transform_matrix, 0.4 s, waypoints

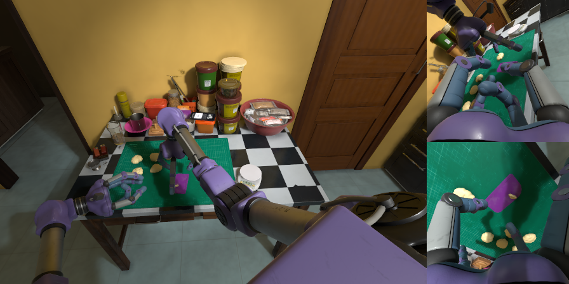R 701 -279 86, 0 0 -100, 61 79 0, 66, tips 0 -43 175, 146 0 158, 0 43 175, -146 0 158. L 660 -92 133, 0 -98 -18, -99 -3 14, 25, tips 0 22 179, 35 0 179, 0 -23 180, 26 0 114. Camera 90 -48 779, 63 -43 -65, -57 -82 0
right matrix: -0.789 0.614 0.001 0.701 0.614 0.789 -0.001 -0.279 -0.002 0.000 -1.000 0.086; gripper: 0.066; thumb: 0.000 -0.043 0.175; index: 0.146 0.000 0.158; middle: 0.000 0.043 0.175; ring: -0.146 0.000 0.158
left matrix: 0.138 -0.990 0.001 0.660 -0.175 -0.026 -0.984 -0.092 0.975 0.136 -0.177 0.133; gripper: 0.025; thumb: 0.000 0.022 0.179; index: 0.035 0.000 0.179; middle: 0.000 -0.023 0.180; ring: 0.026 0.000 0.114

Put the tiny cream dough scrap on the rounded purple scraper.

done
